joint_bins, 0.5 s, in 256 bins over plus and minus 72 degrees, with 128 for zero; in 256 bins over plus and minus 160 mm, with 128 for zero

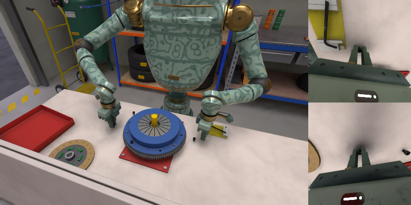R joints 57 48 -87 100 84 -85 1, 399 -246 26, 0 -1 -100, -99 16 0, 12. L joints 16 34 -41 113 74 -121 -13, 332 202 26, 0 1 -100, 98 -19 0, 12. Torso joints 402. Base. Camera 925 170 642, -75 -27 -60, -33 94 -1

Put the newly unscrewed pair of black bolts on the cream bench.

128 128 128 127 127 129 127 0 128 128 128 127 127 129 127 0 128 128 128 128
